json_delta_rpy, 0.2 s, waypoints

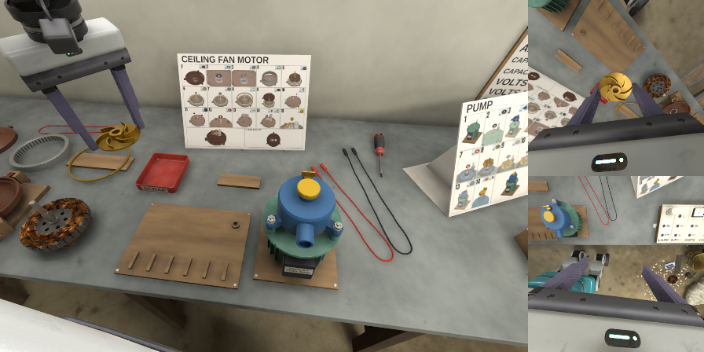R 335 -287 465, 0 0 -100, 0 -100 0, 128. L 414 374 295, 7 11 -99, -86 50 -1, 75. Base. Head 15 48. Camera 146 20 560, 65 17 -74, 26 -97 0

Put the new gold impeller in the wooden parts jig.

{"right": {"position": {"x": 0.1, "y": 0.2, "z": 0.0}}, "left": {"position": {"x": -9.4, "y": 3.6, "z": -97.0}, "rotation": {"roll": 0.0, "pitch": 0.3, "yaw": 0.1}, "grip": 0.51}, "head": {"pan": 0.1, "tilt": -0.1}}
